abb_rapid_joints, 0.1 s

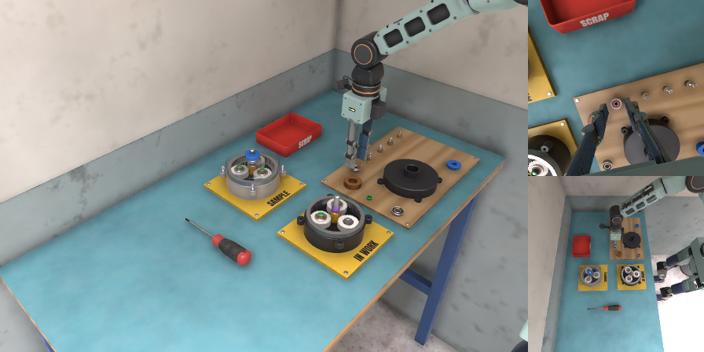R joints 30 52 26 82 -26 51 4, 595 -134 914, 0 0 -100, 0 -100 0, 37. Torso joints 417. Base. Camera 83 720 1583, 56 -57 -60, -72 -70 -1
MoveAbsJ [29.6,52.2,25.6,82.2,-26.0,51.4,3.6], vmax, fine, tool0;
g_MoveTo 37.1;
Set_torso [417.0];
Set_base [0.0,0.0,0.0];

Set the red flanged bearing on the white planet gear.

MoveAbsJ [29.4,53.0,25.1,82.4,-26.3,50.3,3.7], vmax, fine, tool0;
